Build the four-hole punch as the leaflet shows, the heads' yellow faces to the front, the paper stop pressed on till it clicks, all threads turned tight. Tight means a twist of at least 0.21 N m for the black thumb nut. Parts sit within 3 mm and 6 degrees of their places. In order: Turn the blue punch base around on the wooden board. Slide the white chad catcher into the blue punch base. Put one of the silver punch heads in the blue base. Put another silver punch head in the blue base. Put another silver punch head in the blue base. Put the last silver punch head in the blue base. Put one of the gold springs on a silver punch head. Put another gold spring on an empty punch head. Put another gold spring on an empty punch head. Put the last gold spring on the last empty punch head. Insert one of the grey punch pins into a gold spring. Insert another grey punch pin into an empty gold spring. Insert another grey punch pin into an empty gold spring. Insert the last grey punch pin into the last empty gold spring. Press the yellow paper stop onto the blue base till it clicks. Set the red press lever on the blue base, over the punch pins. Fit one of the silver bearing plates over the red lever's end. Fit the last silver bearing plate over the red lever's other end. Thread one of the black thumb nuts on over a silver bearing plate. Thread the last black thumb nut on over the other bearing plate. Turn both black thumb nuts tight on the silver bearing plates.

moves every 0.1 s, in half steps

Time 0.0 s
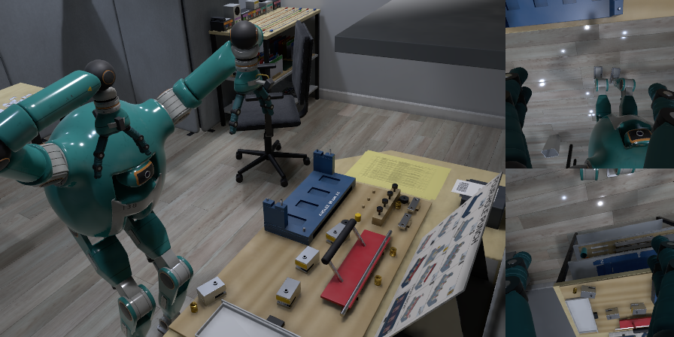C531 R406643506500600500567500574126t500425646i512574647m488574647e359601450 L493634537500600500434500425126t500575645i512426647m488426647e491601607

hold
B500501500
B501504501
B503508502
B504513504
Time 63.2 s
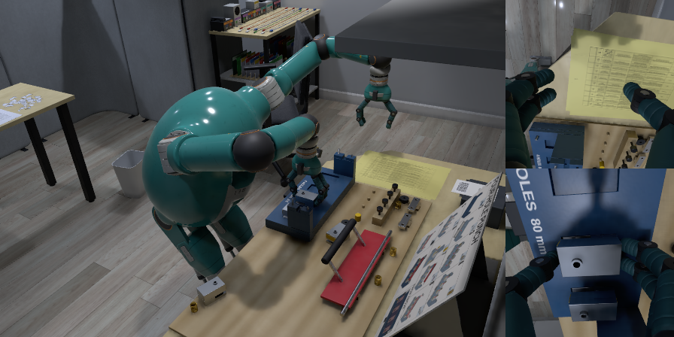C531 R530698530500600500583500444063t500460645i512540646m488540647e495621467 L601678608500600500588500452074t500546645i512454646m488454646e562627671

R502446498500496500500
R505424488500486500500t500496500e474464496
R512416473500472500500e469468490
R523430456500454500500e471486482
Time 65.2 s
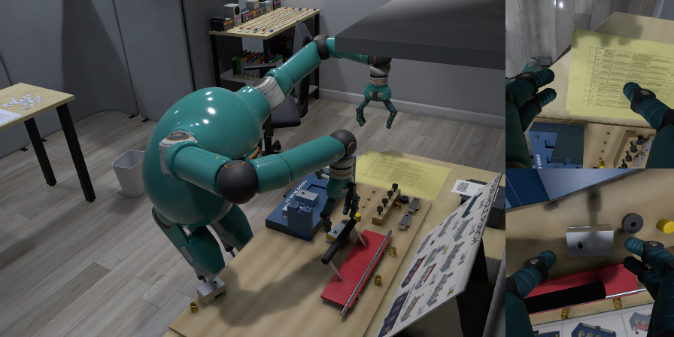C531 R548693494500600500574500567075t500454645i512545646m488545647e485633455 L601678608500600500588500452074t500546645i512454646m488454646e562627671

R500544502t500506500i500495500m500496500
R500550502t500502500i500497500m500497500
R502540500t500507500i500495500m500495500
R500524500t500499500i500501500m500499500
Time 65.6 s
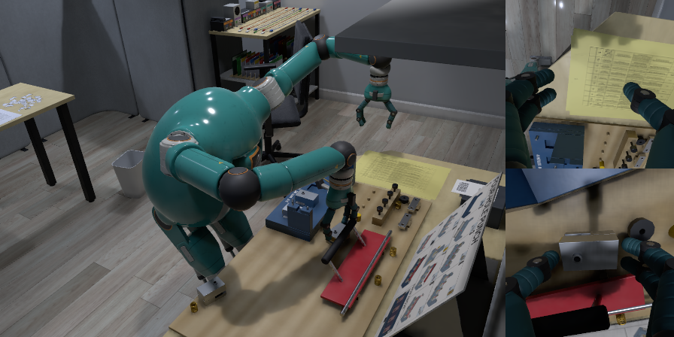C531 R548702494500600500574500567067t500458645i512542646m488542647e486638454 L601678607500600500588500452074t500546645i512454646m488454646e562627671

Ri500501500m500501500
Rm500502500
hold
Rt500504500i500496500m500495500
Rt500505500i500495500
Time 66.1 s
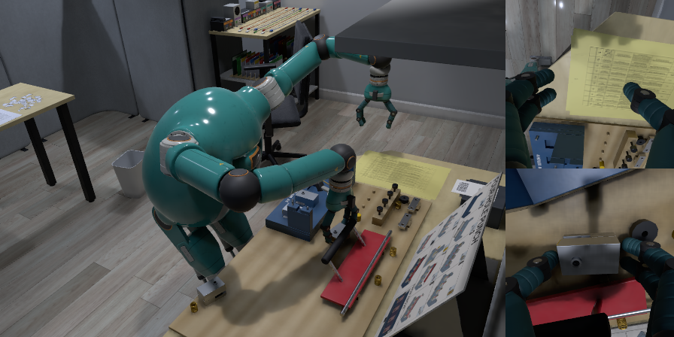C531 R548703495500600500574500567066t500458645i512541646m488541647e486638454 L601678607500600500588500452074t500546645i512454646m488454646e562627671

Rt500505500i500495500
Rt500505500i500495500m500495500
Rt500499500i500495500m500495500
Rt500501500i500499500m500499500
Rt500510498i500493499m500493499
Rt500521496i500487498m500487498
R500496500500502500500t500527493i500481496m500481496
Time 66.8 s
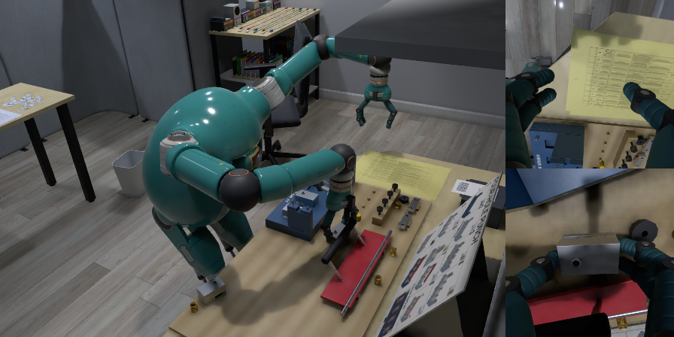C531 R548703495500600500574500567057t500462645i512537646m488537647e486638454 L601678607500600500588500452074t500546645i512454646m488454646e562627671

R500470502t500525494e496476502
R501438508500506498500t500525494i500480496m500479496
R498416528500520498500
R494414551500536500500
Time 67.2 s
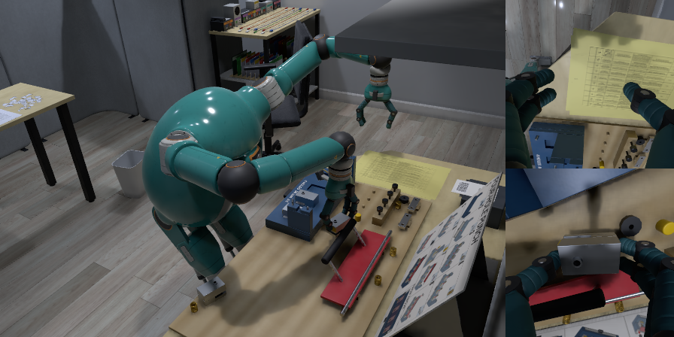C531 R548693497500600500579500561056t500463645i512536646m488536647e486632455 L601678607500600500588500452074t500546645i512454646m488454646e562627671

R491428575500552500500
R489450591500564500500e529454540
R485472601500572500500
R485486603500576500500
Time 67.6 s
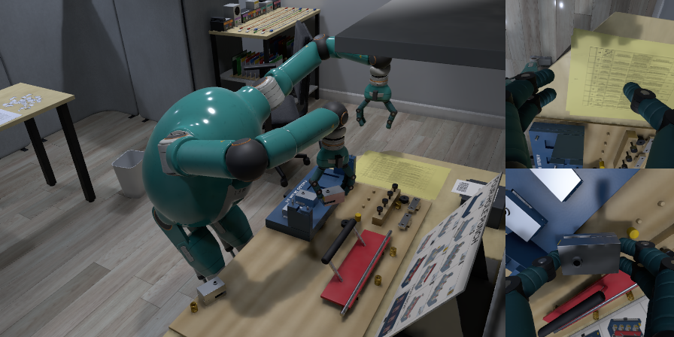C531 R545682515500600500598500521056t500463645i512536646m488536647e491623463 L601678607500600500588500452074t500546645i512454646m488454646e562627671

R485498603500576500500
R487506603500576500500
R487518601502572498500e541478563
R487532593502568498500e536484560
